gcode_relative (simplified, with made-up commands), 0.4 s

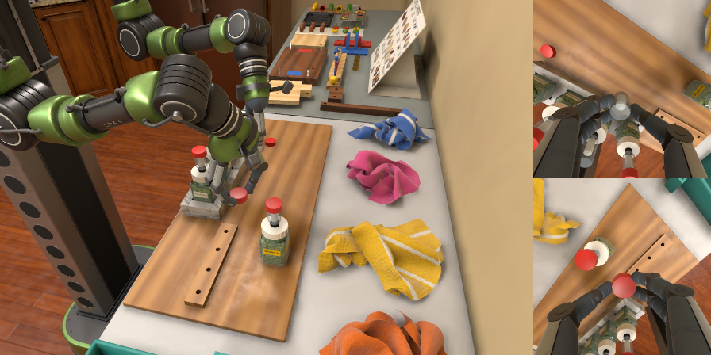R 547 -193 202, 0 -1 -100, -68 -74 0, 24, tips 0 -20 145, 12 21 146, -12 21 146. L 520 31 181, 0 1 -100, 42 -91 -1, 17, tips 0 17 145, 12 -18 146, -12 -16 147. Base. Camera 740 -679 650, -21 75 -63, 97 25 -3

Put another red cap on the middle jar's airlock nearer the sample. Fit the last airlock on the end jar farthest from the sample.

T1 G91 G1 X-48.8 Y81.2 Z7.3 A-0.2 B0.0 C4.3 S9.5
T2 G91 G1 X-42.3 Y81.8 Z11.5 A0.3 B0.1 C2.5 S2.0
